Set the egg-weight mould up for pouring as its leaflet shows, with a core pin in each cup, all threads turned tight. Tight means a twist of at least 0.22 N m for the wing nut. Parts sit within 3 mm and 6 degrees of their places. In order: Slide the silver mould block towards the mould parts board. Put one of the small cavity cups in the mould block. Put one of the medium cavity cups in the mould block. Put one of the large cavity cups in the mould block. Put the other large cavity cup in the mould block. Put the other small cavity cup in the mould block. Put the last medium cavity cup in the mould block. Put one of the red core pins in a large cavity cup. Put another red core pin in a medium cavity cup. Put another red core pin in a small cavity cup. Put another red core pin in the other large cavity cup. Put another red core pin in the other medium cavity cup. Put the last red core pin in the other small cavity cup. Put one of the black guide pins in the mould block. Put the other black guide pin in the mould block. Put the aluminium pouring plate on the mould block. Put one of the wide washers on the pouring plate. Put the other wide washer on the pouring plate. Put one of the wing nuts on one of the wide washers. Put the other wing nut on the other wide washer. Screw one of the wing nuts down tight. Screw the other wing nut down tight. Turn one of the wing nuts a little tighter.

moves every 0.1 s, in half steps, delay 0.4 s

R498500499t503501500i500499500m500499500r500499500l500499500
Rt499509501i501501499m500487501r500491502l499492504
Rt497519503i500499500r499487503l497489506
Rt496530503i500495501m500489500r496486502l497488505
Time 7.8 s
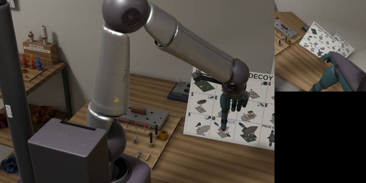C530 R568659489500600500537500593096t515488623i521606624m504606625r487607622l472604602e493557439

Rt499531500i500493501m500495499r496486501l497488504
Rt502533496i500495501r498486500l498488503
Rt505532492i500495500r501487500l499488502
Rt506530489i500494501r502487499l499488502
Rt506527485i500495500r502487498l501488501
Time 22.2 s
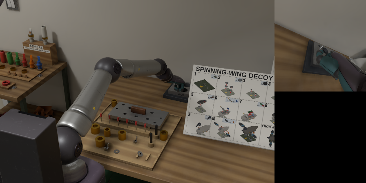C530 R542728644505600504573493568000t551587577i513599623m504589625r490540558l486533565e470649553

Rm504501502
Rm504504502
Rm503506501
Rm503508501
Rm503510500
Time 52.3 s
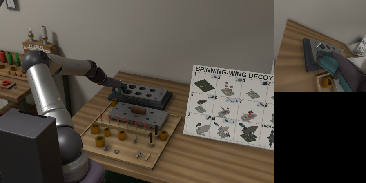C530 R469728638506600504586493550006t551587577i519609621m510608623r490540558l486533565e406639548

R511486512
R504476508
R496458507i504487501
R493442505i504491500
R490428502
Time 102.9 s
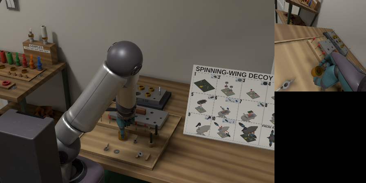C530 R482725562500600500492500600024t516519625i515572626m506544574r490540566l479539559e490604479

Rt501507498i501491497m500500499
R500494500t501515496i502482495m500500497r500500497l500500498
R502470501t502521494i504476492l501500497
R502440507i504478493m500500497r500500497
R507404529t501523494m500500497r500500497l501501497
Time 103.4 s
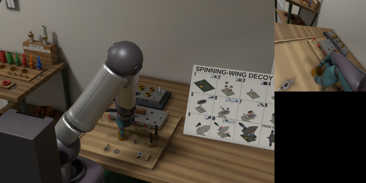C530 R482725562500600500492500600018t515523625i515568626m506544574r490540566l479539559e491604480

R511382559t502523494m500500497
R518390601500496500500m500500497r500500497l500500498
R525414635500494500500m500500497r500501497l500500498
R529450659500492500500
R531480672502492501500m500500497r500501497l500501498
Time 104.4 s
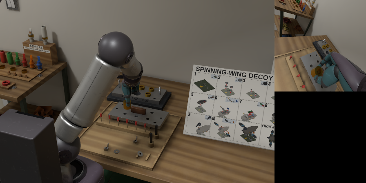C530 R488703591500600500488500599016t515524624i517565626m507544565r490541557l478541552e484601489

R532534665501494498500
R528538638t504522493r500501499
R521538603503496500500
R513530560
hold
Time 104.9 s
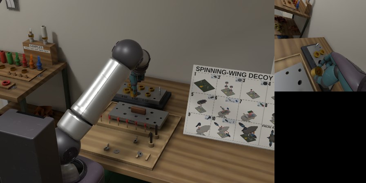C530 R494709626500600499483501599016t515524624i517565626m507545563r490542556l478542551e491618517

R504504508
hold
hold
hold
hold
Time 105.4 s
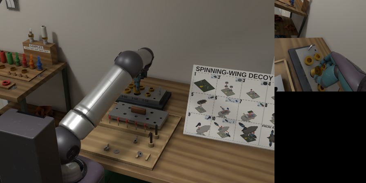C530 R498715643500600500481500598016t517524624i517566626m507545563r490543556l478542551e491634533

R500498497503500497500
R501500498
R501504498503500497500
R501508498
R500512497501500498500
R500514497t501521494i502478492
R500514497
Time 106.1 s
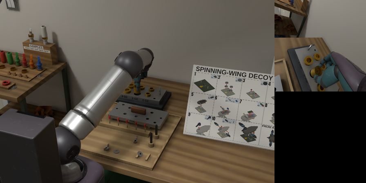C530 R498715643501600501481499598016t517524624i517566626m507545563r490543556l478542551e491635533

R500514497
R498512499
R498512499
R498512499
R500514497
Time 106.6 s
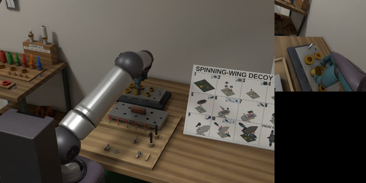C530 R498718643502600502481499598016t517524624i516566626m507545563r490543556l478542551e492635534

R500512497
Rt500522494
hold
hold
Rt500519495i503481494
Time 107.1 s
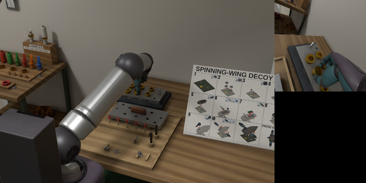C530 R498721643502600502481499598016t517524624i515565626m507545562r490543556l478542551e492637534

Rt500508498i501492498
R500496497t501499500i500501500
R500492497t501497500i500503500
R498474493t500496500i500504500
R491458482t499493500i500510500m500499504r500498504l501498502e501474480
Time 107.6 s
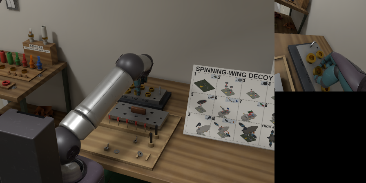C530 R498722643502600502481499598016t516524624i516565626m507545562r490543556l478542551e492637534

R474454450502502501500t499496500i500508500m500499506l501497503
R456462412502504501500t499499500i500504500m500500506r500498507l500498505
R441474380502506501500m500500506
R432482363502506501500m500500505r500500504l501500503
R427486356502506501500m500499504r500500502l501500502
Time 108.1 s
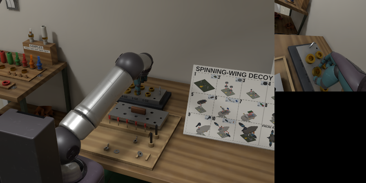C530 R498719643502600502481498598024t516519624i515572626m507545563r490542556l478541552e492636533

R427488353503506503500r500500502
R427488353502508504500r500500502l500500502
R427490353m500500501
R429490357500506503500
R431492364502506501500
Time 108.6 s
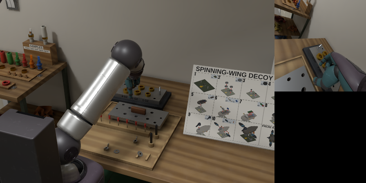C530 R487714622501600504485497599027t516517624i516576626m507544573r490540564l479539557e490617518

R443502387502506501500
R457512415
R474514447
hold
hold
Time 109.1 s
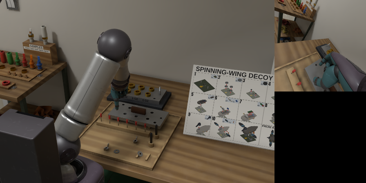C530 R473711595500600506489494599027t516517624i516576626m507543574r490540566l479539559e481602499

hold
hold
R500514497t499505500i499494499
R500526497
R498536496i500494500
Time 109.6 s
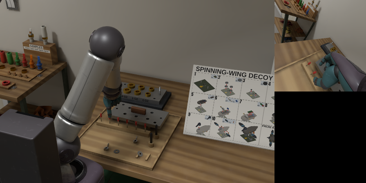C530 R468713584500600506491494599027t516517624i516576626m507543574r490540566l479539559e478599493

R500536497t500504500i500496500
Rt500504500i500496500
R500514497t500504500i500495500
Rt500504500i500495500
Rt500504500i500495500
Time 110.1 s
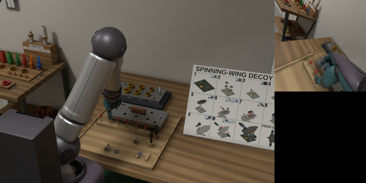C530 R468717583500600506491494599019t515522624i515570625m507543574r490540566l479539559e479600496

Rt500504500i500495500
Rt500504500i501495500
Rt500504500i501495500
Rt500504500i501495500
Rt500505500i500495500
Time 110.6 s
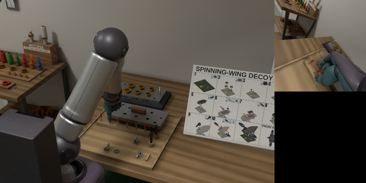C530 R468720583500600506491494599010t515528624i515563625m507543574r490540566l479539559e480601498

Rt500505500i500495500
Rt500505500i501495500
Rt500503499i501496498
Rt501508497i502491496m500500498r500500498l500501499
R500494497t501513495i502487494m500500497r500500497l501500497
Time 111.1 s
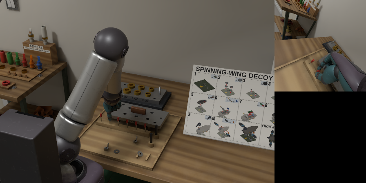C530 R468720583500600506491494599000t515534625i516555626m507543574r490540566l479539559e480601498

R500474500m500500497l501500497
R502448504500502500500t502513496m500500497r500500497l501500497
R512428536500504500500m500500497r500500497
R522422573500508500500m500500497l500500498
R533438613500512500500m500500497r500500497l500500498
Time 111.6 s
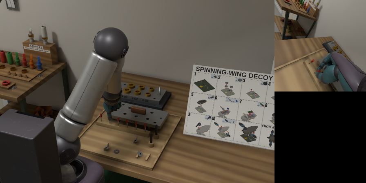C530 R468719583500600506491494599000t515536624i517554625m507543572r490540564l479539557e480601498

R540460640500514500500
R544478651500516500500m500500497r499501497l500501498
R546488658500516500500
R547492659501516498500m500500497
R547494659501516498500m500501498r500501498l500501499
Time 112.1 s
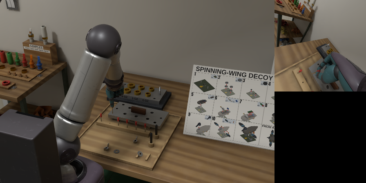C530 R471707595500600505495495600000t515536624i516554625m507543567r491540560l479539554e475598497

R547496659503516500500
R547496659503516500500
R547496656501516498500m500501499r500502499l500501499
R545498649501516498500
R537508624501514498500
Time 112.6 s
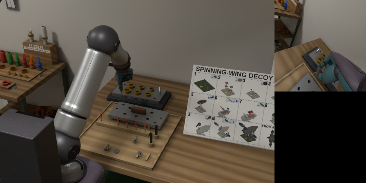C530 R480705626500600505506495600000t515536624i516554625m507544564r490541557l478541552e472607519

R529516594503512500500
R518516554
R510510526
R505502507501502498500
hold
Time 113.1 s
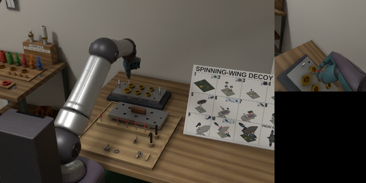C530 R488705655501600505516495599000t515536624i516554625m507545563r490543556l478542550e470625540

hold
R501498498
hold
hold
R500498497503500500500
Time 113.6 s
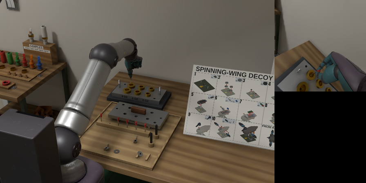C530 R490707660501600505519494598000t515536624i516554625m507545563r490543556l478542550e469633546

R501500496508500499500
R501500493516500500500
hold
R499502494510500500500
R500506497
R501510498
R501514498
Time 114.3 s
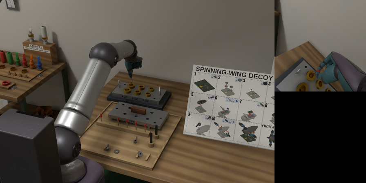C530 R490707660502599510519490598000t515536624i516554625m507545563r490543556l478542550e469632545

R501514496
R501514496
R501514496
R501514498t503513496i502488496
R501514498
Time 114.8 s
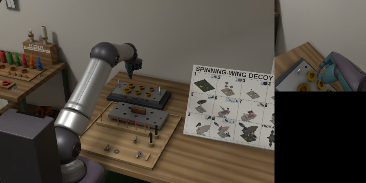C530 R490709660501599513519487597000t515536624i516554625m507545563r490543556l478542550e470631544

R500514497
R500514497
R500516497
R500516497
R500516497
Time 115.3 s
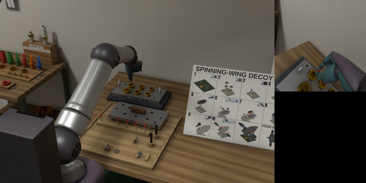C530 R490712660501599513519487597000t515536624i516554626m507545563r490543556l478542550e471632545

R500512497
hold
hold
hold
Rt502511496i502488495
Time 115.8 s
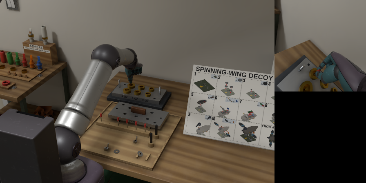C530 R490716660501599513519487597000t516537624i516554626m507545563r490543556l478542550e471633546

Rt501505498i501495498
R501496498t500499500i500501500
R501490498t500498500i500503500
R499472494t500496500i499504500
R498454483t500488500i499514499m500500502r500499502l500499501
R492452444500496500500t500490500i499512500m500499506r500498506l501498505
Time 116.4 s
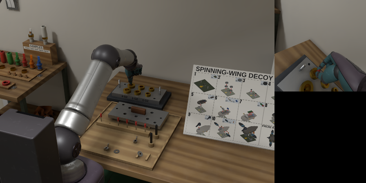C530 R490717660501599513519487597000t516536624i516554626m507545563r490543556l478542550e471634546

R485464402497494500500t500495500m500499504r500498504l500498504
R480482364496492499500i500502500m500499506r500497504l501498505
R476494345496490499500m499501504r500498504l500499504
R474500338494488501500l501500504
R473502335494488501500m500500502l500500502
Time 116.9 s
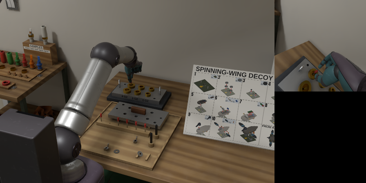C530 R490711658501599513518487597015t515526624i515567625m507545565r490542558l478541552e471630543

R475502333494488501500m500500502r500500502l500500501
R475502333494488501500l500500501
R475502333494488501500m500500502r500501501
R473504335494488501500r500501501
R474504338494490501500m500499501
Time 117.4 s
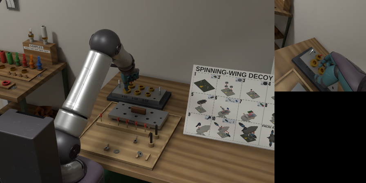C530 R486710630501599511512489599016t515525624i515569625m506545571r490539564l479539559e473611525

R473506345494490501500
R478512370496490502500
R484518403497492500500
R492516441
hold
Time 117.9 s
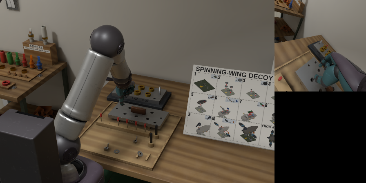C530 R481710598501600508505492600016t515526624i515569625m506544574r490540566l478539560e477601502

R497504487
hold
hold
hold
hold
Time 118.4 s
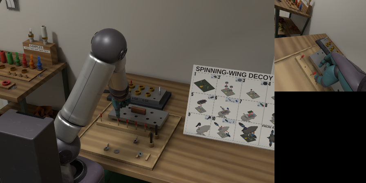C530 R478713580500600506500494600016t515526624i515569625m506544574r490540566l478539560e479599489

hold
R498512499t500504500i500496500
R498526499500498500500
R498536499t500504500i500495500
R500536497t500503500i500495500
R500524497t499503500i500495500
Rt499503500i500495500
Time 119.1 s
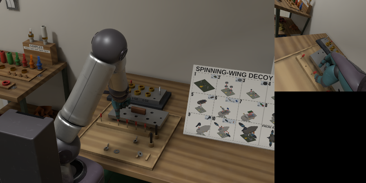C530 R477714579500600506500494600013t515527624i515567625m506543574r490540566l478539560e480599489

Rt499503500i500495500
Rt500504500i500495500
Rt500504500i500495500
Rt501504500i501494500
Rt501500500i500496500
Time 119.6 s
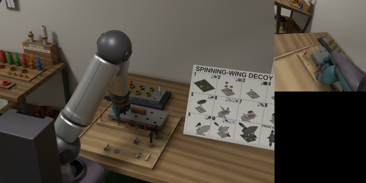C530 R477719579500600506499494600004t515532624i516560626m506543574r490540566l478539560e483601493

Rt500505498i501494497r500500499l500500499
Rt501510496i502490495m500500497r500500497l501500497
R500496497t501514495i502488494
R498474499m500500497r500500497l501501497
R501450506t501508498i501492497m500500497r500500497l501500498
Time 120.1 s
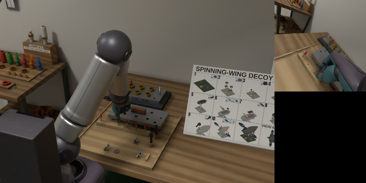C530 R477719579500600506499494600000t515535625i516555626m506543574r490540566l478539560e483601493

R512428536500504500500t501504499i501496499m500500497r500500497l500500498
R525422570500506500500m500500497r500500497l500500498
R537438612499510502500m500500497r500501498
R545460636499514502500l500501499
R551480652500516500500
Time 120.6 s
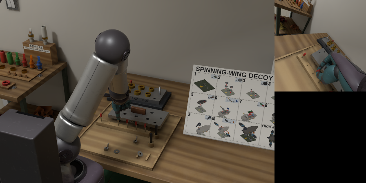C530 R477715580500600506499494600000t515536624i516554625m506544569r490540561l479540556e481600491

R553490656501516498500t502506499i501493498r499501499l500501499
R553492658501514498500t502507498i501492497m500501499e502554619
R554494657501514498500t501509498i501491497m500501498r500501498l500501498e505566616
R554496657501516498500t501510497i501490496m500501498r500501498e505576616
R554496657501516498500t502511496i502489496m500500498e499586617
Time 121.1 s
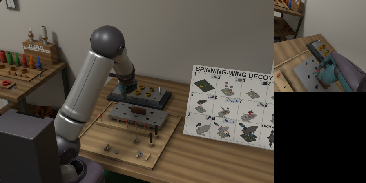C530 R485706603500600505507495600000t515536624i517555626m506544566r491541559l479541553e477601501

R553496656501516498500t502512496i502488495r500501499
R551498649501514498500m500500499
R542508621501514498500
R533516592
R519516552503508500500
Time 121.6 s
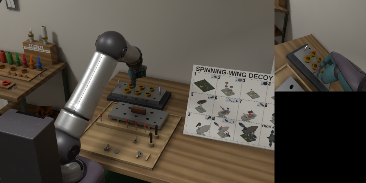C530 R496705634500600505517495598000t515536624i517554625m506545564r490542557l478542551e478613524

R511510525t502509497i502490497
Rt501505498i501494498
Rt501504499i501495499m500500501r499500501
Rl500499501
Rm500499502
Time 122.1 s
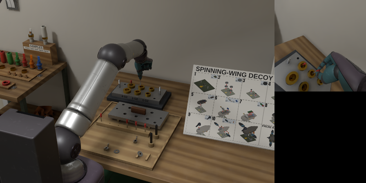C530 R502707654501600505524495597000t515537624i516554625m506545563r490543556l478542551e477631541

Rr500499501
R503500500497500500500
R504500498494500501500
R503502500493500502500
R501502498
R501506498497500500500
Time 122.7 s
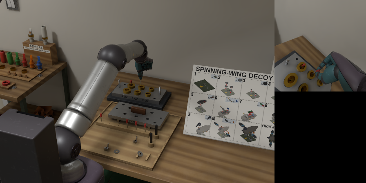C530 R503707655501600506525494597000t515536624i517554626m506544565r490542558l478541552e477632542

R501510498
R501512498
R500514497
R500514497
R500514497
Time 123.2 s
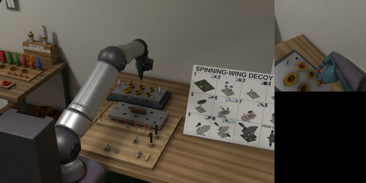C530 R503708655500600502525498597000t515536624i517554626m506544565r490542558l478541552e477634543

R500514497
R500514497
R500514497
R500514497
R500514497
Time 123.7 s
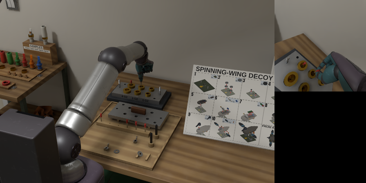C530 R503711655501600502525498597000t515536624i517554626m506544565r490542558l478541552e477636544

R500514497
R500516497
R500514497
hold
hold
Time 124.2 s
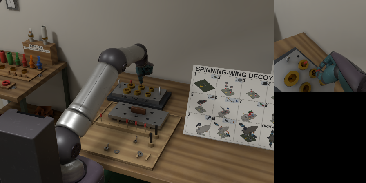C530 R503714655501600502525498597000t515535624i517554626m506544565r490542558l478541552e477637545

hold
hold
hold
hold
R501498496
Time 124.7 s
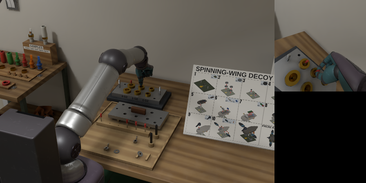C530 R503717655501600502525498597000t515535624i517554626m506544565r490542558l478541552e477638545

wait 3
R500496497i500496498m500500501r500500501l501500501
Rt501502499i500498499
R500494497t500499500i500501500m500500499r500500499l500500499
R500490497t500497500i500503500m500500499r500500499l500500499
R500472497t500496500i500505500
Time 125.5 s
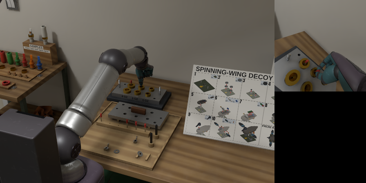C530 R503717655501600502525498597000t515535624i517554626m506544565r490542558l478541552e477637545

R497452487t500489500i499514500m500500502r500500502l500500502
R491444451500496500500t500492500i499512500m500501504r500498503l500500503
R481450407502494501500t500496500m500500504r500499506l500499503
R475470367503492500500i499502500m500500504l500500502
R470486345503492500500r500500504l501498503
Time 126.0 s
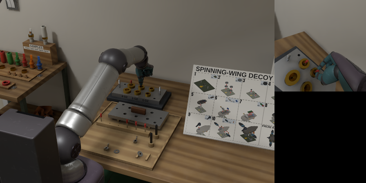C530 R503715655501600502525498597003t515533624i516557626m506544565r490542558l478541552e477637545

R467500337501490498500m500500502l501499503
R466508334500490500500m500500502r500500502l501499503
R465510333500490500500m500500502
R466510331502490501500m500500502
R466508331502490501500
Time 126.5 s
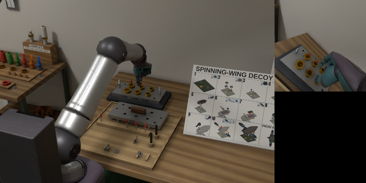C530 R500707639501600504522496598016t515526624i515569626m507544571r490540564l478540556e478619531

R466508331500490500500m500500502
R465508336500490500500
R466510344500490500500
R472518370
R480522402500492500500
